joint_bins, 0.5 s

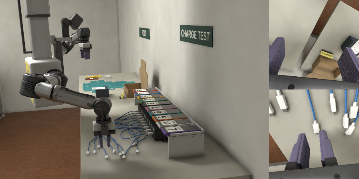R joints 68 122 -88 96 100 -73 77, 142 -738 68, 0 0 -100, 97 -25 0, 21. L joints 122 51 -79 124 128 -106 81, 330 207 347, 0 0 -100, 0 100 0, 94. Torso joints 260. Base. Camera -247 -1973 613, 39 89 -23, 91 -41 -3

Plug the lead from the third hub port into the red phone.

129 118 104 125 125 152 131 56 128 128 128 128 128 128 128 255 128 128 128 128
